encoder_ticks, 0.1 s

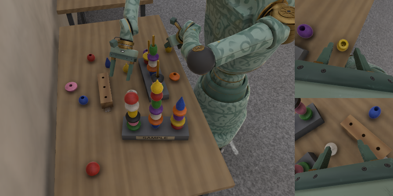R joints 99 20 -105 84 84 -40 35, 630 14 95, 41 50 -76, 76 -65 -2, 68. L joints 94 6 -112 121 53 -53 66, 310 -140 64, 7 -64 -77, -99 -11 0, 54. Torso joints 245. Base. Camera 768 720 826, -22 -58 -78, -93 36 0
3171,2279,850,2999,3004,1588,2442,68,3119,2116,772,3423,2652,1449,2800,54,245,0,0,2048

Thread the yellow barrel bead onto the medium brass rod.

3171,2279,850,2999,3004,1588,2443,68,3096,2094,765,3379,2640,1464,2785,54,245,0,0,2048
